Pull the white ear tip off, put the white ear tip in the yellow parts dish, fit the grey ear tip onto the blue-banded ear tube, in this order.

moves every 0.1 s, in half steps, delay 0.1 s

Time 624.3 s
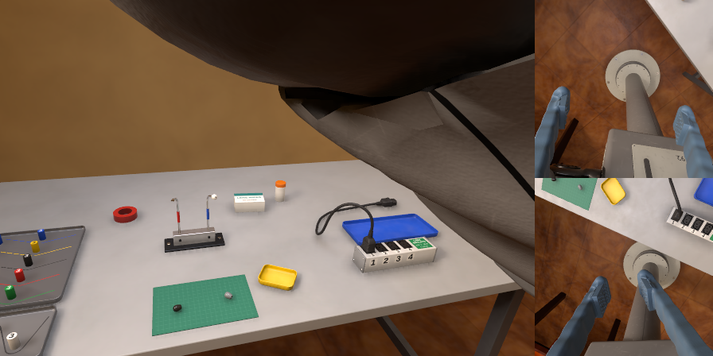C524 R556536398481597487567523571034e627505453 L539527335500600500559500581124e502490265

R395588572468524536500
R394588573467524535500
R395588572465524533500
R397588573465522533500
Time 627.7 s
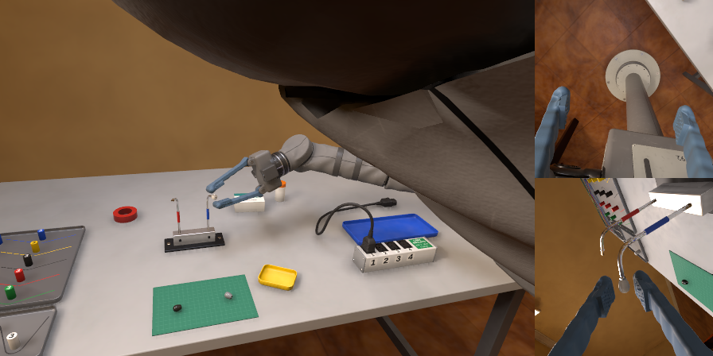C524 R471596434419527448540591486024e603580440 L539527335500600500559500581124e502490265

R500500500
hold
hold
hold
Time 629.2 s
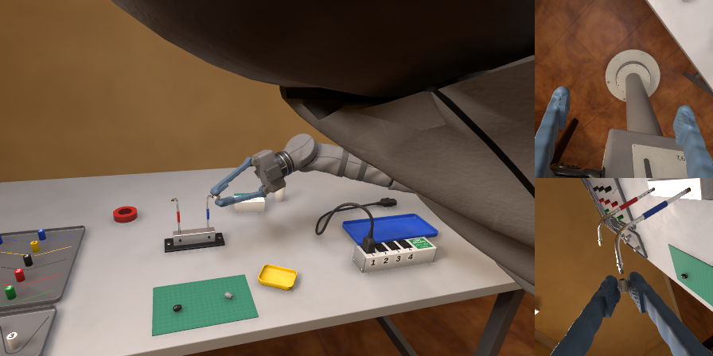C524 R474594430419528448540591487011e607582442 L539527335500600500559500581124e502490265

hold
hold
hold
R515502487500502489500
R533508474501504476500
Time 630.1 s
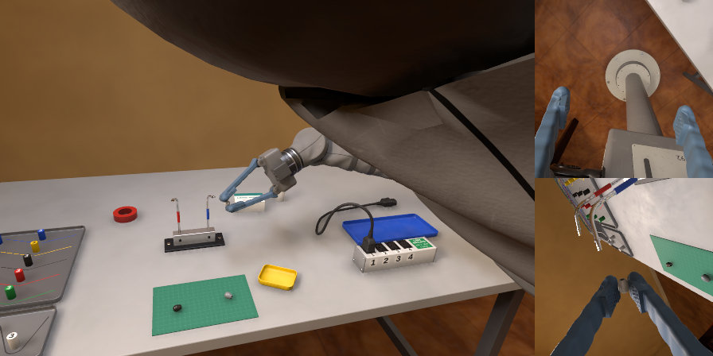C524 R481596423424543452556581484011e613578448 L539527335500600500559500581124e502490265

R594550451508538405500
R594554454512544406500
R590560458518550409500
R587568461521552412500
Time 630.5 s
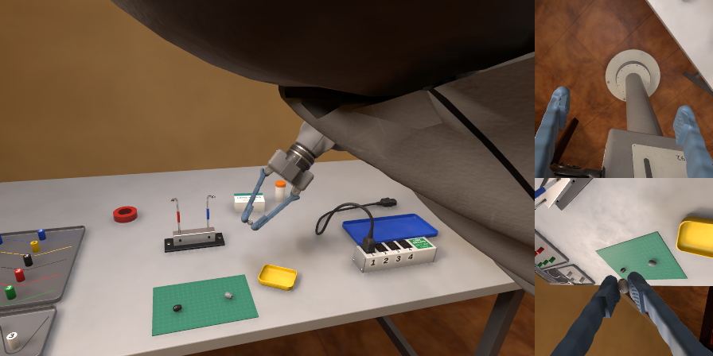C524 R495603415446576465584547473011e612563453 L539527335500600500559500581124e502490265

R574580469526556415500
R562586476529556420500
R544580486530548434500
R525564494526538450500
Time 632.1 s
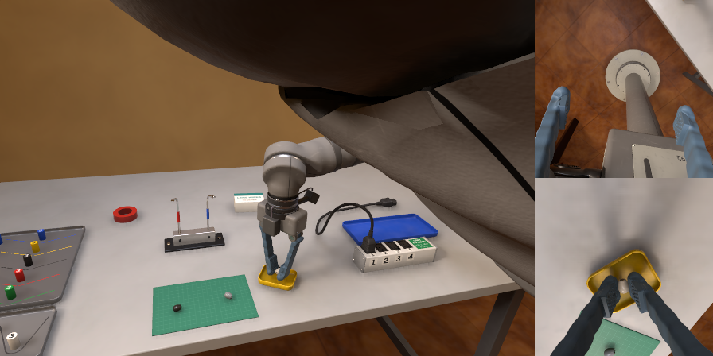C524 R511629409500600500578500438011e588553438 L539527335500600500559500581124e502490265

hold
hold
hold
hold
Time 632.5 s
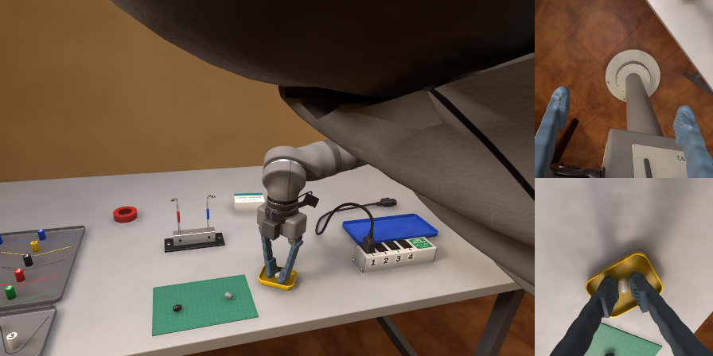C524 R511631409500600500578500438021e588554438 L539527335500600500559500581124e502490265

hold
hold
hold
hold
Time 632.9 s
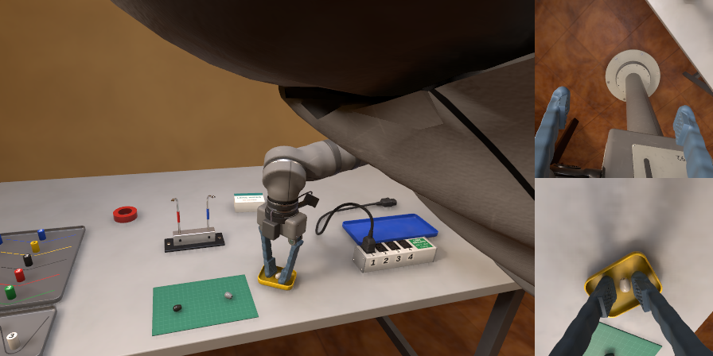C524 R511631409500600500578500438020e588554438 L539527335500600500559500581124e502490265

hold
hold
hold
hold
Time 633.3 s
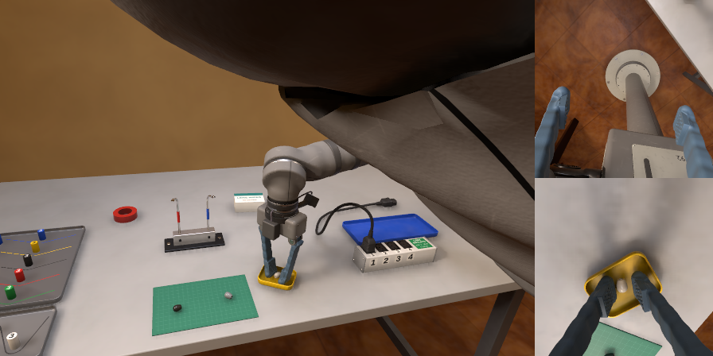C524 R511631409500600500578500438020e588554438 L539527335500600500559500581124e502490265

R499478499500504500500
R494456497500510500508
R480440489500534500500e487478490
R466438481500558500500
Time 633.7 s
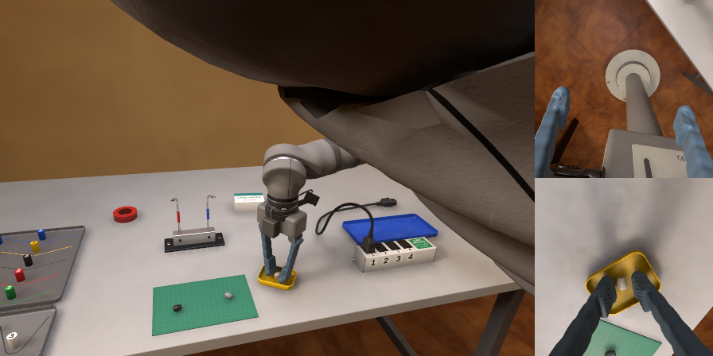C524 R511629409500600500577500436020e588552438 L539527335500600500559500581124e502490265

R451454473500580500500
R441470466500590500500
R436486463500594500500
R433496460500594500500
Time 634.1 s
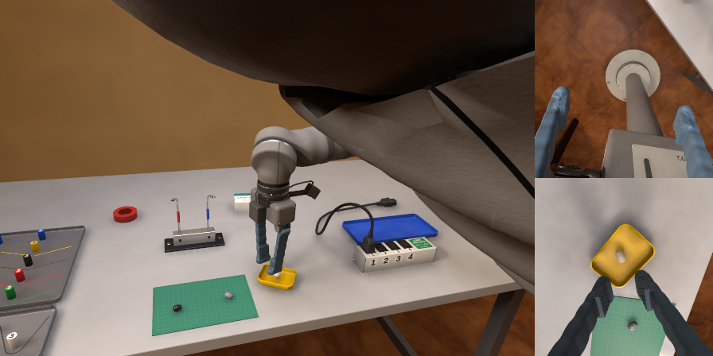C524 R504621405500600500550500413028e583550433 L539527335500600500559500581124e502490265

R433500460500594500500
R433504460501594501500
R434510462501594501500
R436518463501592501500
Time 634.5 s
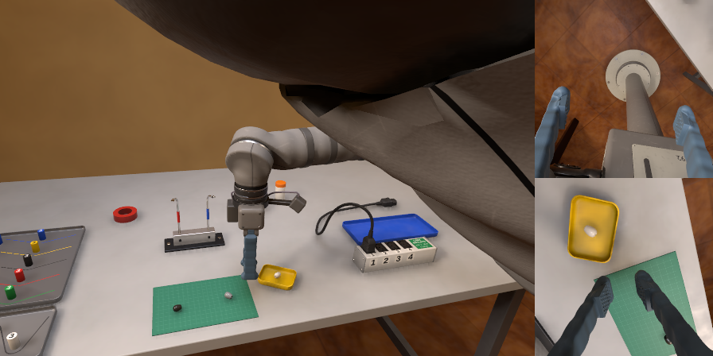C524 R494620399501600499501499400028e574551421 L539527335500600500559500581124e502490265

R447522469501578501500
R461522477501562501500
R476516488501538501500
R487508493501520501500
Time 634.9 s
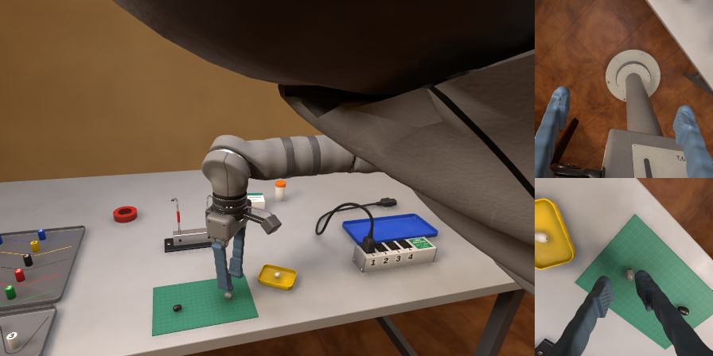C524 R485623394501600499458500409028e567553408 L539527335500600500559500581124e502490265

hold
hold
hold
hold
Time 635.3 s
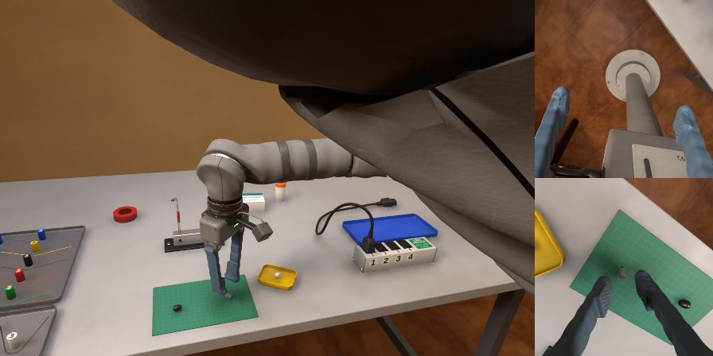C524 R484624393500600500450500413028e566554405 L539527335500600500559500581124e502490265

R501516501500498500497
R501530501500494500494
R501540501
R500538500500494500500
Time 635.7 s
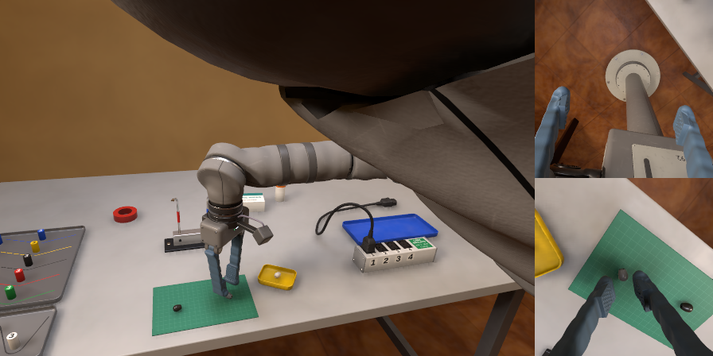C524 R484627393500600500452500412022e566555405 L539527335500600500559500581124e502490265

R500530500
R500522500
R500514500
R500508500
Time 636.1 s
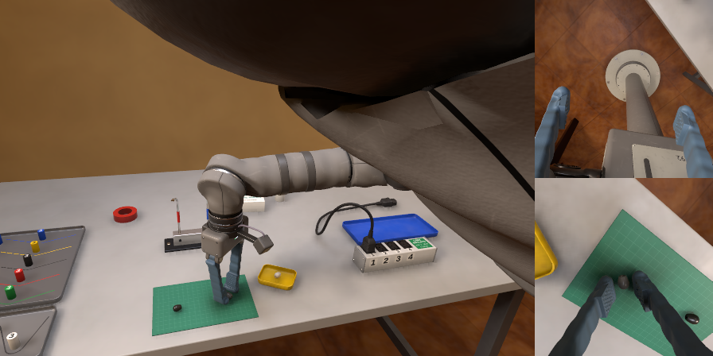C524 R484631393500600500453500412022e566557403 L539527335500600500559500581124e502490265

hold
R500504500500498500490
R500504500500498500490
R500504500500500500490
R500504500500500500500
R500504500500500500490
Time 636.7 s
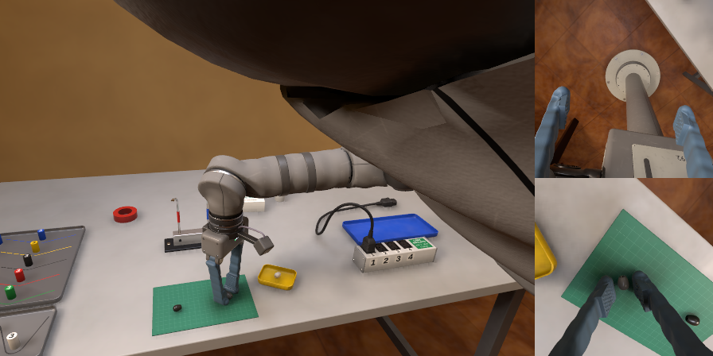C524 R484632393500600500454500411020e566558403 L539527335500600500559500581124e502490265

R500502500500500500494
R500502500500500500494
R500502500500500500494
hold
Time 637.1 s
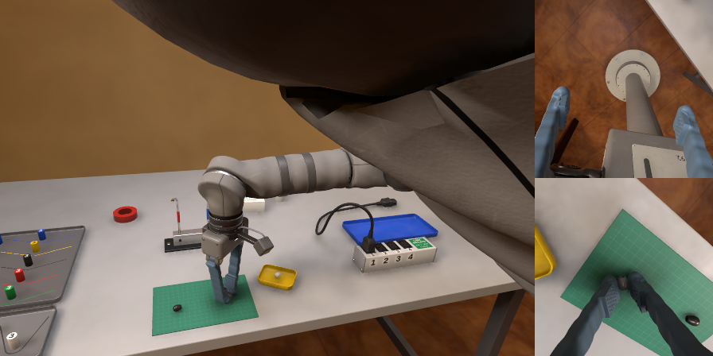C524 R484632393500600500454500411012e566558403 L539527335500600500559500581124e502490265

hold
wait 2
R500480500497492503500
R500458503495482509500e518494548
R497440506491458521500
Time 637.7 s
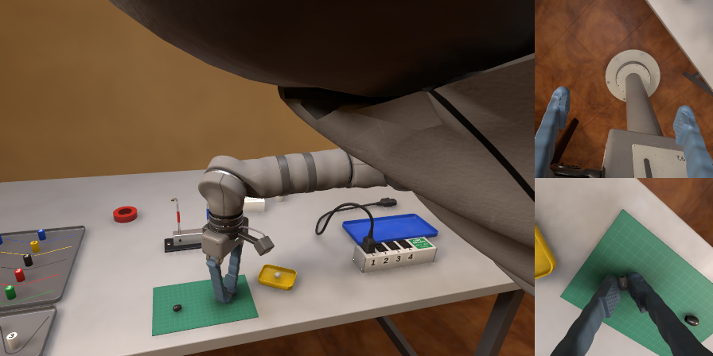C524 R484631393499600500455499411011e566558404 L539527335500600500559500581124e502490265

R496434510485438533500
R495434517485422544500
R493434521487416548500
R494434527491414555500
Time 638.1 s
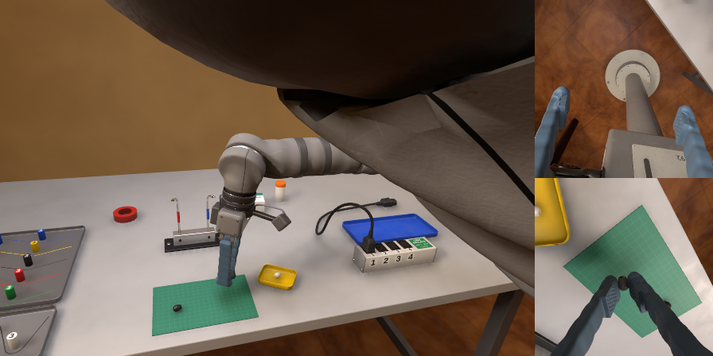C524 R483621395484598491487489401011e573558418 L539527335500600500559500581124e502490265

R494436533497414558500
R494442538501416562500
R495446543506418564500e584542572
R495448545511422566500
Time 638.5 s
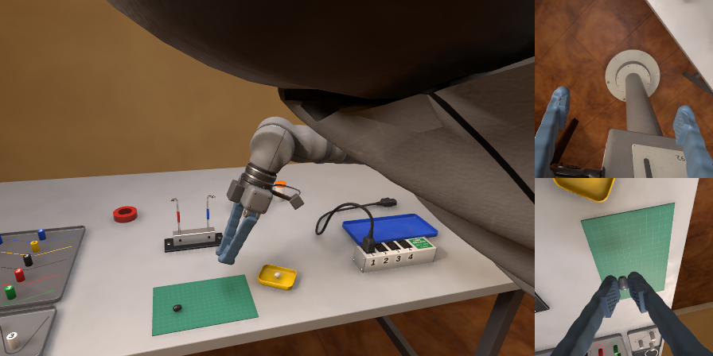C524 R482612400462590477536491407011e586561434 L539527335500600500559500581124e502490265

R495450548516426570500
R494450550520430575500
R494452552524434576500
R493454554527438579500
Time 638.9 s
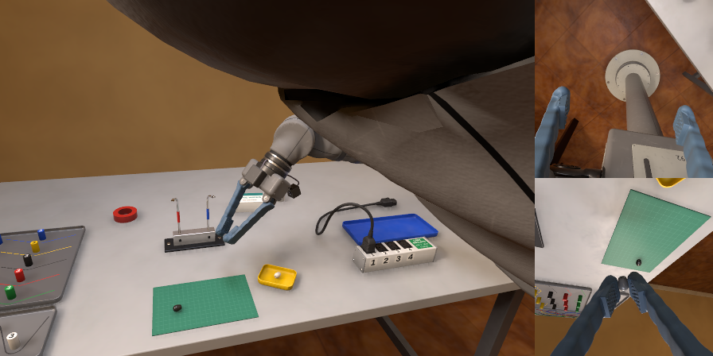C524 R481604407443574464568518429011e598567443 L539527335500600500559500581124e502490265

R493456554531442580500
R490458557534448583500
R489462558537452585500
R483468564540458585500
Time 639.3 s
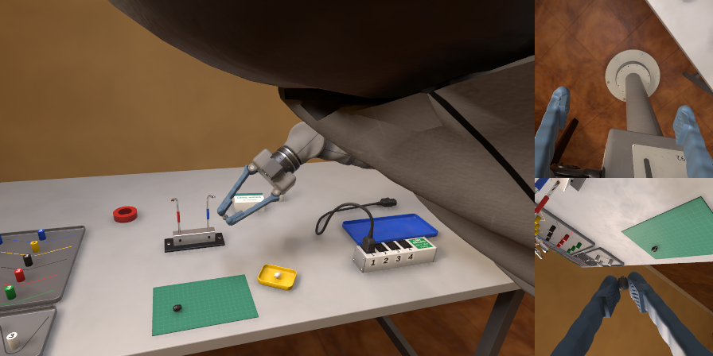C524 R480597415429553454570558458011e608574446 L539527335500600500559500581124e502490265

R479476566540464585500
R474488564531476566500
R473500557521486545500
R480504541
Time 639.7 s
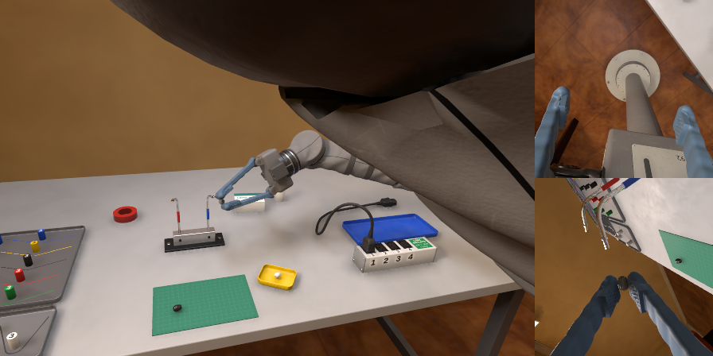C524 R477593425420531448545588483011e611582444 L539527335500600500559500581124e502490265

hold
hold
hold
hold
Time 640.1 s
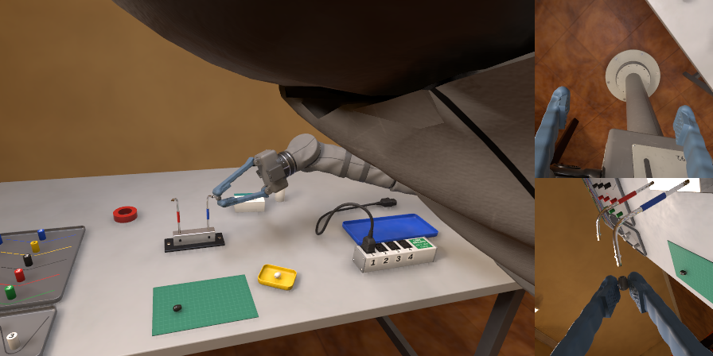C524 R475594429419527448539591487011e608583442 L539527335500600500559500581124e502490265

hold
R496502504503498503500
R493504510
R492506514503498503500
R492506514
R492504511
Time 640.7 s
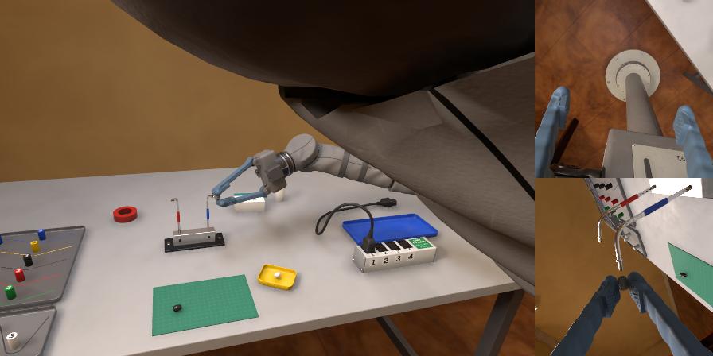C524 R474594430419527448538592488011e607583441 L539527335500600500559500581124e502490265

R493504510
R493504510
R493504510
hold
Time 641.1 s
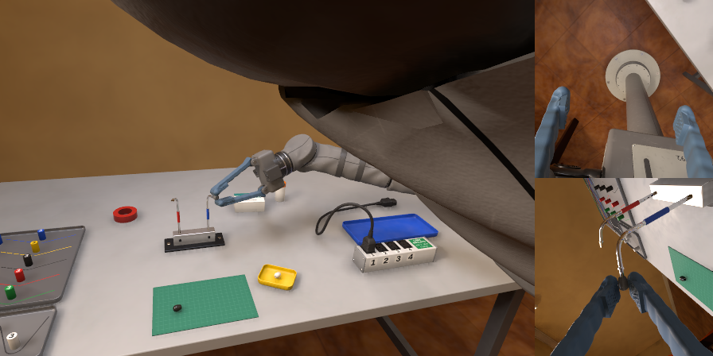C524 R473595432419527447538592489011e605582441 L539527335500600500559500581124e502490265

hold
hold
hold
R494502506
R493504510
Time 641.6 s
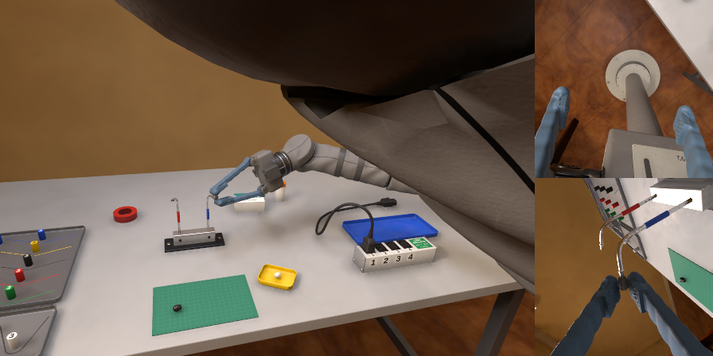C524 R473595433419527447538592489011e604581440 L539527335500600500559500581124e502490265

R490506513
R489506514
R489506514
hold
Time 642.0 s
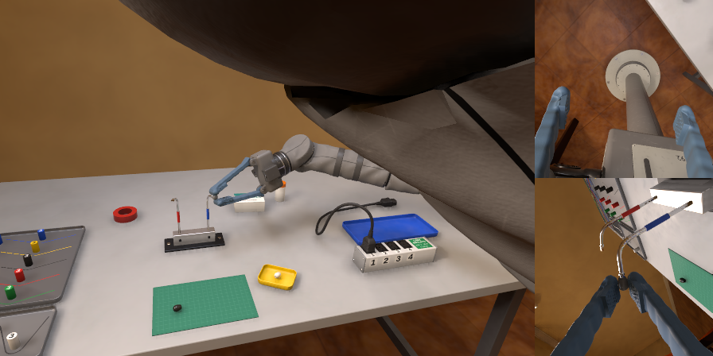C524 R472595434420527447538592489011e603581440 L539527334500600500559500581124e502490265

hold
R496502507
R497502503
R500500500
R501500499
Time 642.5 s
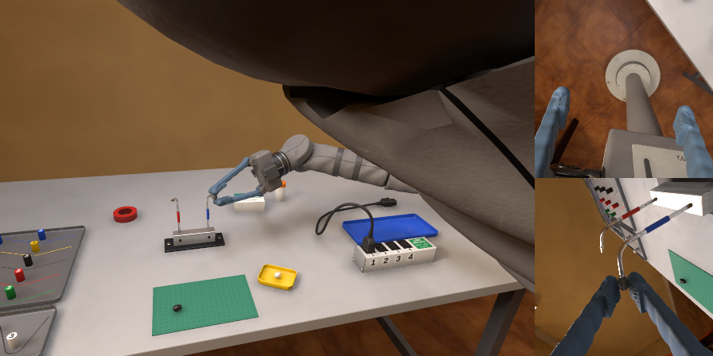C524 R472596434420527447538592489011e603581440 L539527335500600500559500581124e502490265

hold
hold
hold
hold
R501500499500500500519
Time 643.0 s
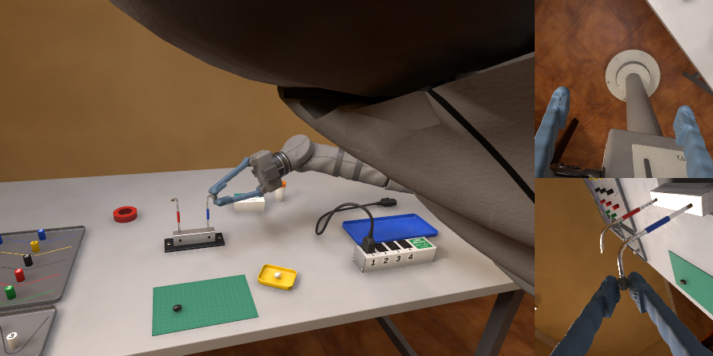C524 R472596434419527448538592489011e603581440 L539527335500600500559500581124e502490265

hold
hold
hold
R500500500
hold
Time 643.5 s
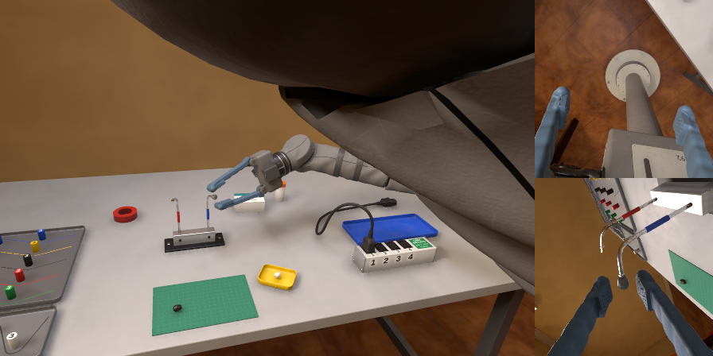C524 R472595434419527448538592489030e604581440 L539527335500600500559500581124e502490265

R509496503500500500530
R524488507
R543474508
R558454503
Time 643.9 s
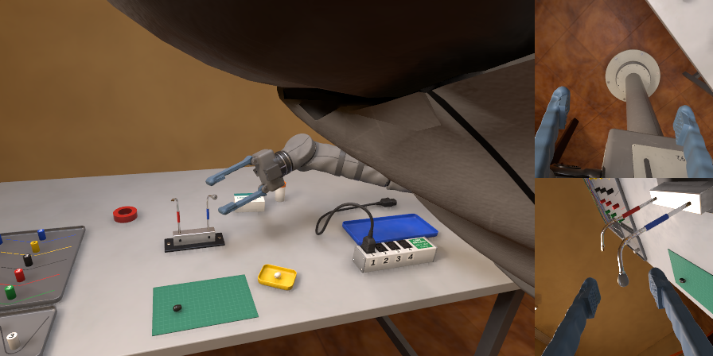C524 R474595434419527448538592489060e605581441 L539527335500600500559500581124e502490265

R563436492
R559422479
R547422471e547490529
R533432468
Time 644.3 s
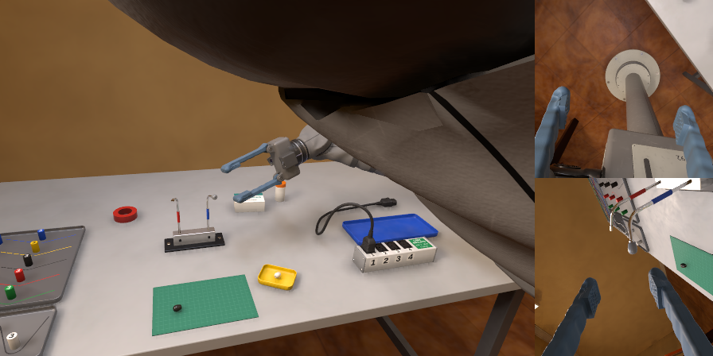C524 R483585433419527448538592489060e615581447 L539527335500600500559500581124e502490265

R521452476
R511472486
hold
hold
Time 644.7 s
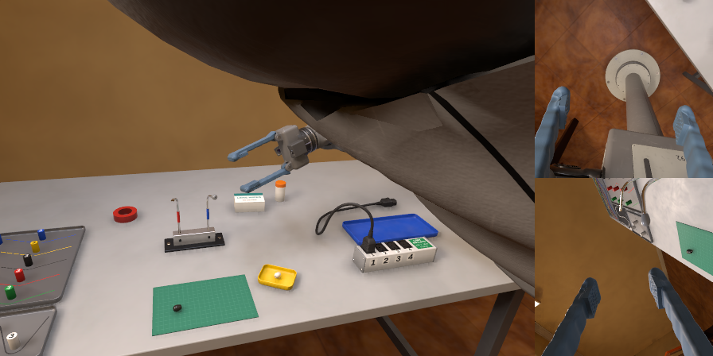C524 R486578429419527448538592489060e619580449 L539527335500600500559500581124e502490265

hold
hold
hold
hold
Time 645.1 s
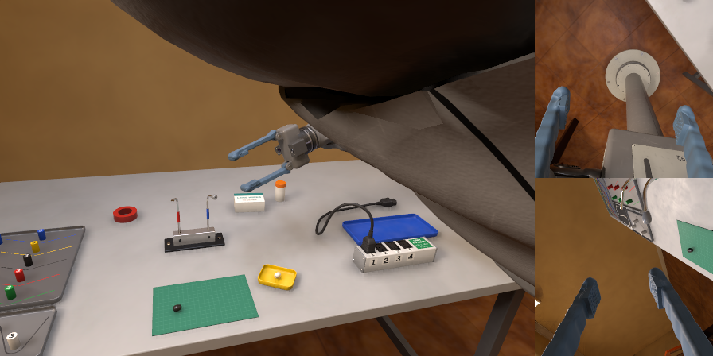C524 R487577429419527448538592489060e619580449 L539527335500600500559500581124e502490265

hold
hold
hold
hold
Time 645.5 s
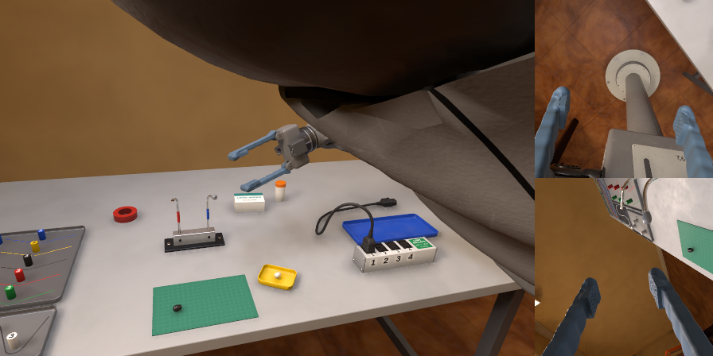C524 R487577429419527448538592489060e619580449 L539527335500600500559500581124e502490265

done
